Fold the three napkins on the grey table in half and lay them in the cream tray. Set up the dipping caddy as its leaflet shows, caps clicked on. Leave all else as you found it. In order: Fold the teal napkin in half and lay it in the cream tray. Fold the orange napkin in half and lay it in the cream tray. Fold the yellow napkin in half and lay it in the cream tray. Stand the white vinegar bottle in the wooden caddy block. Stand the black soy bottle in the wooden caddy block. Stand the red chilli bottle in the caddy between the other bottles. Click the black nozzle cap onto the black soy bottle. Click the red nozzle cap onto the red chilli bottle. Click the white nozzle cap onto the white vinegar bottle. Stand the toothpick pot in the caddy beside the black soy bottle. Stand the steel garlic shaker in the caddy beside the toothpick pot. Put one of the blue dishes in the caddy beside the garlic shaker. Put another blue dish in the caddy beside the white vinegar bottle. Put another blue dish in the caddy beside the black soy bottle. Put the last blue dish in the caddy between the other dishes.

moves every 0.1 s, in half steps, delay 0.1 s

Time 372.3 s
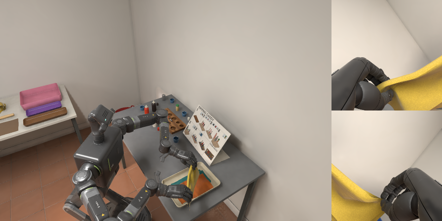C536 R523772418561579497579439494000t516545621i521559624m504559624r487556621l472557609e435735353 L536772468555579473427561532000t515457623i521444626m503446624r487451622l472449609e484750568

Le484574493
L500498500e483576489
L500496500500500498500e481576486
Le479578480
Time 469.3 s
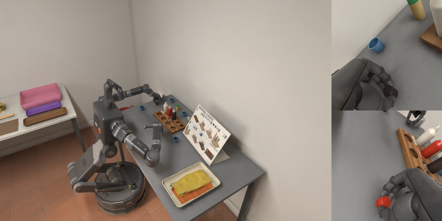C536 R473818595500600500500500600014t516532624i524561625m506562625r490540560l479540555e470779494 L469816721500600500406500466014t515468624i524439626m505439625r490460561l479460555e371790717

L503434493t503474490i497515494r500499497l500499498
Rt502525490i497486495m500488495l500501498 L507416484500502500500t503473489m500513494l500499498
Rr500501498l500501498 L511404477500504500500i496516494
Rt502526489m500487494 L517402467500506500500t503472488r499499499l500499499
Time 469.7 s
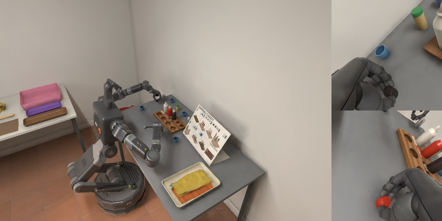C536 R473818595500600500500500600014t516532624i524561625m506562625r490541558l479541553e470779494 L470805719500600500406500466013t515468624i525440625m505439625r490459558l479459552e374786717

Rt502527489r499501499 L522414460500506500500i496516493l500499499
Ri497485494r499502499 L528428451500506500500t504471488i497517493r500499499e551462491
Rt502528488m500486493 L534442441500508500500t504471487i497518492m500514493r500499499e554466486
Ri497484494 L542452429500508500500t504470487m500515493e561470480
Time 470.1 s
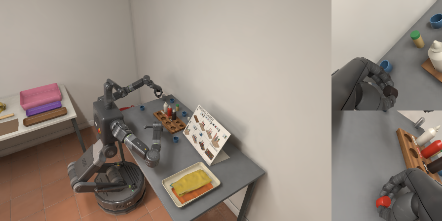C536 R473818595500600500500500600014t516532624i524561625m506562625r490542556l478542551e470779494 L475786711500600500404500470013t515468624i524440625m506439625r490458557l478458551e386776716

Rt502529487m499485493 L548462420500510500500t504469486i496518492r500499499
Rt503530487 L553472415500510500500
Rt503530486i497483493 L553482415500510500500t504468485i496519492m499516492
Rt503531486m500484492 L553490415500510500500
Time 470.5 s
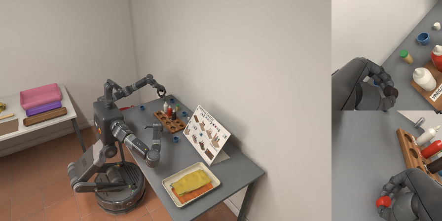C536 R473818595500600500500500600013t515533623i524561625m505562625r490543556l478542551e470779494 L483780697500600500403500476014t515468624i524439625m506439625r490457556l478458551e395773711

Ri497482493 L555496414500512498500
L557498416500512498500
L557498416500510498500
L553498417500510500500
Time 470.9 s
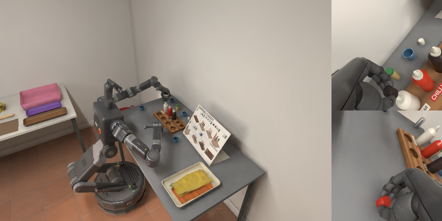C536 R474818595500600500500500600013t515533623i523561625m505562625r490543556l478542551e470779494 L496780679500600500401500484013t515467623i523439625m506439625r490457556l478458551e410771700

L552500419500508500500
L546500429500508498500e543482452
R498498500 L540500432500506498500
L530504442
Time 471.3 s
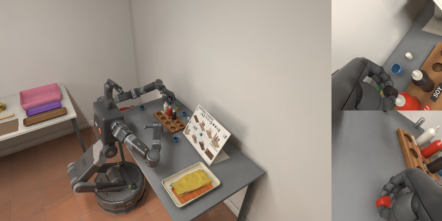C536 R474818595500600500500500600013t515533623i523561625m505562625r490543556l478542551e470779494 L505780665500600500401500489013t515467623i523439625m506439625r490457556l478458551e417769692

L526510449500502500500
L519512463500502498500
L512510471
Rt502531486 L506508482
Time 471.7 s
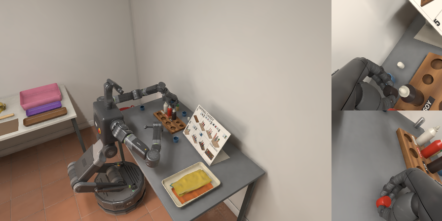C536 R474818595500600500500500600013t515533623i523561625m505562625r490543556l478542551e470779494 L510782655500600500400500491013t515467623i523439625m506439625r490457556l478458551e422767685

L504504489
Lt503469486
L498498498
hold
